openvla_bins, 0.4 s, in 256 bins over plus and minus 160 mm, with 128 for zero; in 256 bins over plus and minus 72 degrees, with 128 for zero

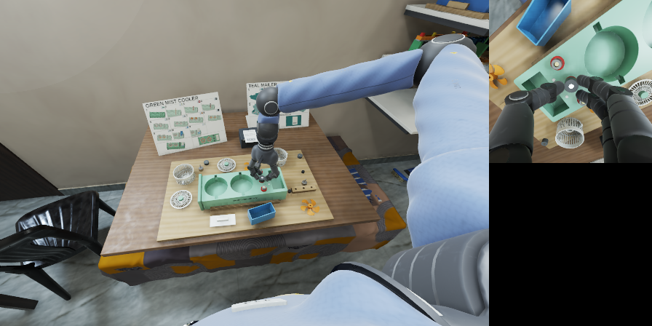R 81 57 845, 0 68 73, -87 -36 34, 20, tips 0 -22 176, 15 20 178, -15 21 178. Base. Head -18 47. Camera 1591, 0 -68 -73

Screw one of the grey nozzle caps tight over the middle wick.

129 128 130 128 95 91 50 128 125 129 128 132 128 128 131 128 128 128 128 128 128
